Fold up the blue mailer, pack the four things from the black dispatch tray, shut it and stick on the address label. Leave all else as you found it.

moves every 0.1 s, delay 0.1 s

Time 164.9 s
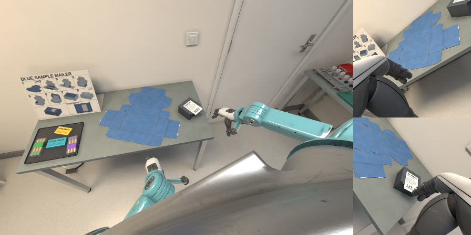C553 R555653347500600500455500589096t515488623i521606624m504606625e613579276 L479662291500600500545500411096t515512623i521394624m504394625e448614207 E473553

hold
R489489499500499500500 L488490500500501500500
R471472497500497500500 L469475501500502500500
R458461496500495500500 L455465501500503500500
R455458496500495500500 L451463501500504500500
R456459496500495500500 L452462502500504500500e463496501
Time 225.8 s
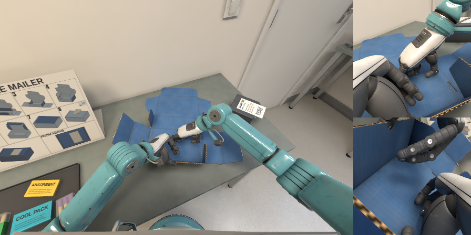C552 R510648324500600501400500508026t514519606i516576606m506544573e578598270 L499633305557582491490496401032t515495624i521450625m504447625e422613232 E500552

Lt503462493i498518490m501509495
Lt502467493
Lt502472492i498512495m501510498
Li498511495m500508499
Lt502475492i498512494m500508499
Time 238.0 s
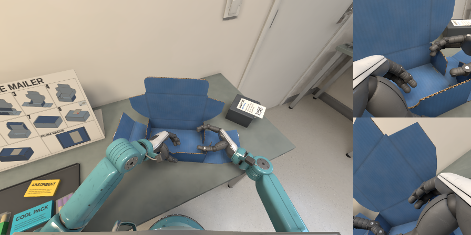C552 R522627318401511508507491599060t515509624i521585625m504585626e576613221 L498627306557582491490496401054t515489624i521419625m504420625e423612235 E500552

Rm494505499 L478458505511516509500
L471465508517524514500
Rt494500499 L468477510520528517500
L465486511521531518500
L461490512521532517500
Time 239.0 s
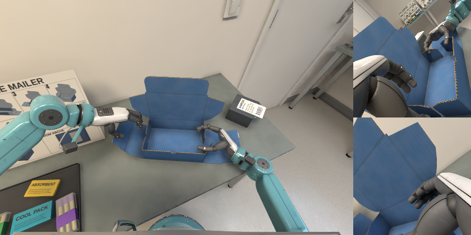C552 R522627318401511508507491599061t515509624i521585625m504585625e576613221 L453609316522597509411524461053t515487625i521419625m504419625e380580248 E500552

L441500517501523496500e497490508
Rm493504501 L446509514501522496500
L455524512501518495500
L471534508500513496500
Rm493503500 L488536504500506498500
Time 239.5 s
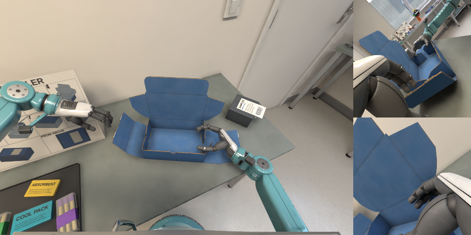C552 R522627318401511508507491599062t515508624i521585625m504586626e576613221 L428614322533594504406533491053t515487625i521419625m504419625e381579252 E500552

L499527501499502499500
R502513501m494502499 L502514501
hold
L501502501500500501500
hold
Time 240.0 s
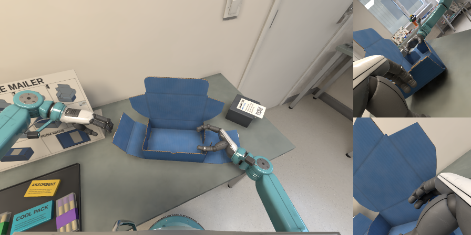C552 R522627318401511508507491599061t515508624i521585625m504585625e576613221 L427623323535594502406535495053t515487625i521419625m504419625e384582255 E500552

hold
L516503501500500495500
L532505500500500490500
Rm493503499 L538506500500500487500
L537505500501500485500
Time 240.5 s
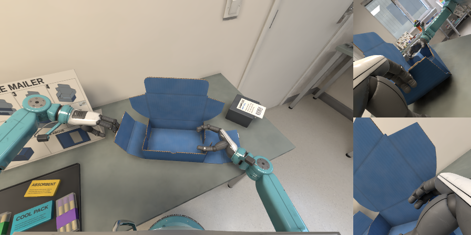C552 R522627318401511507507491599061t515509624i521585625m504584625e576613221 L438624322545589503411545495053t515487625i521419625m504420625e388587254 E500552

L538503499501500483500
Rm493504500 L538502499501500482500
Rm493505500 L538503499501500483500e520518499
L538504499500500486500
L537503500i500499500
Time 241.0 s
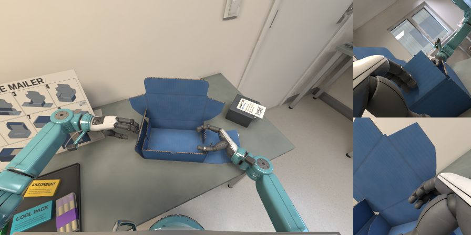C552 R522627317401511507507491599061t515509624i521585625m504584625e576613221 L459624321570571504429570496053t515487625i521420625m504419625e399597253 E500552

L536502501500500501500
Rt494500499 L529503502500501511500
L521505503499503519500
Rm493504500 L514506504499504523500
L511507504500504525500
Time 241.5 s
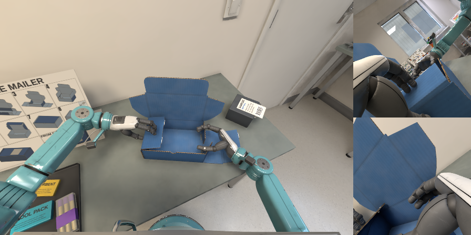C552 R522627318401511507507491599060t515509624i521585625m504585625e576613221 L471626321557582502418557498053t515487624i521419625m504420625e402597256 E500552

Rt493499499 L508508504500504526500
L507509504500503526500m499499501
L507509504500503525500
Rt493499500 L506509503500502524500
Rt493499500m494504501 L504506503500501518500
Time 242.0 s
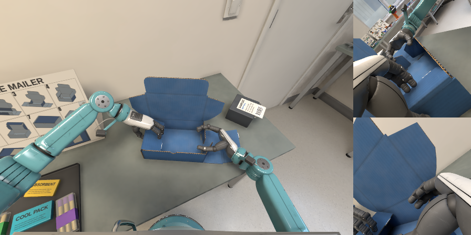C552 R522627318401511507507491599061t515509624i521585625m504585625e576613221 L474630322513599500401513504054t515487624i521419625m504418626e403590268 E500552

L502504503500501510500
hold
L500502502500500501500m501501499
Rm494502499
Lm501502499
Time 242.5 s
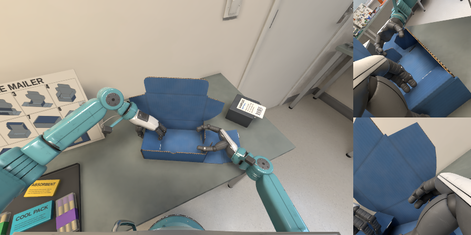C552 R522627317401511507507491599062t515508625i521585625m504586626e576613221 L474631322500600500400500505054t515487624i521419625m504418625e405588272 E500552

hold
Lm500502500
L500502502t500496500i500504500m500500501
Rt493501499 L500504505t500491500i500510500
Rm494503499 L500506507t500488500i500512500m500499500
L500507508t500498500i500501500m500501500
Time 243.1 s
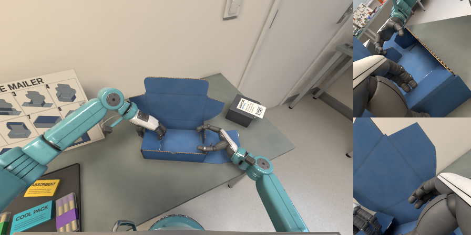C552 R522627318401511507507491599061t515509624i521585625m504585625e576613221 L473632323500600500400500505047t516483625i521425626m504418626e406588273 E500552

L500508508t500494499i499500499m500503499
L499509507t499493498m500504499
L497508506t499490498i500505499m500506499
Rm494503500 L496508506t499491499i500507500m500505500
L496508506t500492499i500508500m500504500
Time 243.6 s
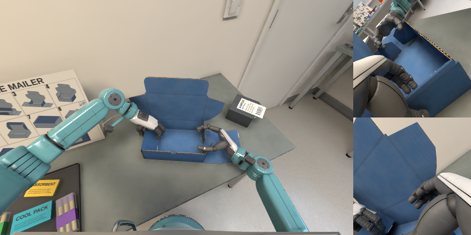C552 R522627318401511507507491599061t515509624i521585625m504585625e576613221 L472635326500600500400500505039t516478624i521425625m504423625e407588273 E500552

L496508506t500492499i500508499m500504500
L496507506t500491498i500508498m500505499
L495507506t500491498i500508498m500505499
L494507507t500491498i499509498m500504499
Rm494503501 L494506507t500491498i499510498m500504499
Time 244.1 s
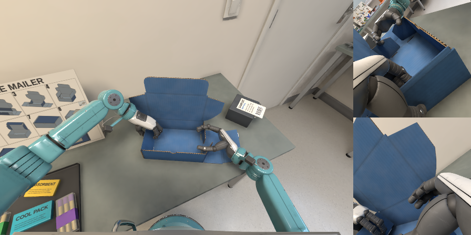C552 R522627318401511508507491599061t515509624i521585625m504585625e576613221 L470638328500600500400500505025t516470622i522431624m505429624e408589274 E500552

Li499512498m500504500
L496504504t500492498i499513497m500505499
Lt500491498i499514497m500506499
Lt500490497i499514496m500506498
Rm494501499 Lt500489497i499515496m500506498
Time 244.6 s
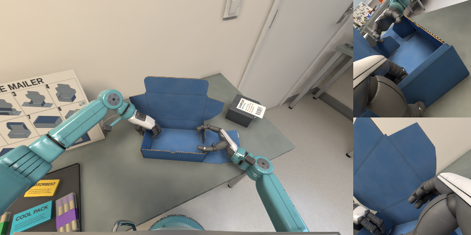C552 R522627318401511508507491599062t515509624i521585625m504586626e576613221 L469639329500600500400500505019t516466622i522433625m505432624e408589274 E500552

Lt500488496i499515495m500507498
Rm494501499 L498503503i499516495
Lt500488496m500507498
Rt493500500m494501500
hold
